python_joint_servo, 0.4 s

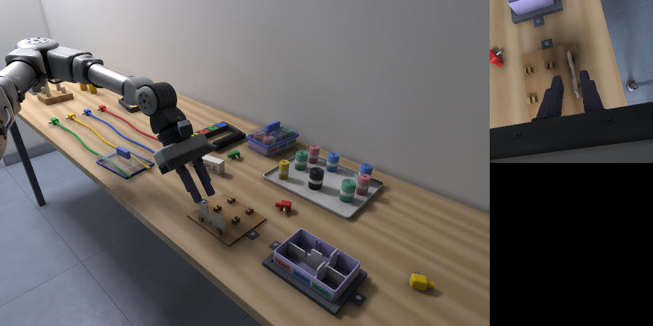R joints -45 96 93 137 79 46 15, 514 -266 81, -13 -60 -79, -98 22 0, 24. Torso joints 584. Base. Camera 67 -637 499, 74 44 -51, 52 -85 1
arm.servo_j([-0.777, 1.670, 1.632, 2.384, 1.387, 0.811, 0.264])
arm.gripper.move(0.024)
torso.move(0.584)
base.move(0.000, 0.000, 0.000)

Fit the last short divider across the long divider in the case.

arm.servo_j([-0.767, 1.643, 1.714, 2.379, 1.468, 0.775, 0.260])
